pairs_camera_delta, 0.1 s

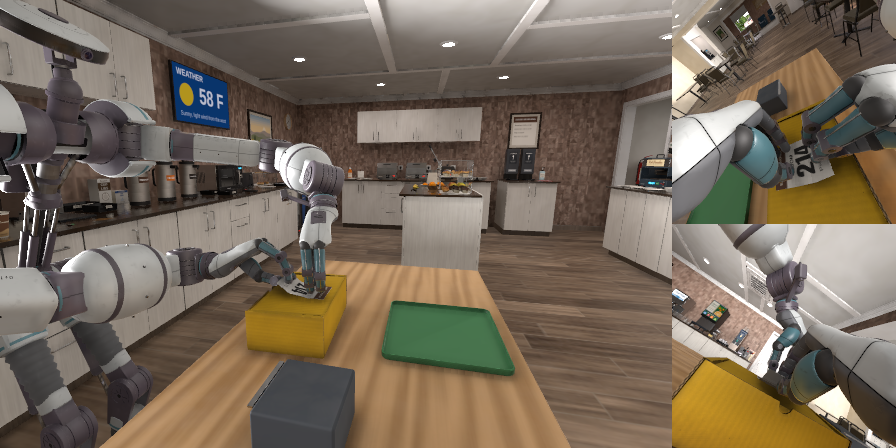R -117 127 777, 83 55 -10, 51 -82 -27, 0, tips 21 51 152, 29 67 154, 6 68 154. L -49 130 753, 1 98 19, -1 -19 98, 20, tips 21 -38 153, 30 -78 154, 6 -78 154. Base. Camera 379, 0 -98 -19

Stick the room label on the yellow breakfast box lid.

R: position x=+0 y=-1 z=+0 rotation rx=+0.0 ry=-0.1 rz=+0.0 thumb thumb_x=+0 thumb_y=+6 thumb_z=-2 index index_x=+0 index_y=-6 index_z=-2 middle middle_x=+0 middle_y=-4 middle_z=-2 | L: position x=+0 y=+13 z=+2 rotation rx=-0.1 ry=+0.0 rz=-0.2 grip=+1 thumb thumb_x=+0 thumb_y=+0 thumb_z=+0 index index_x=+0 index_y=-1 index_z=+0 middle middle_x=+0 middle_y=+0 middle_z=+0 | base forward=+0 left=+0 turn_left=+0.0
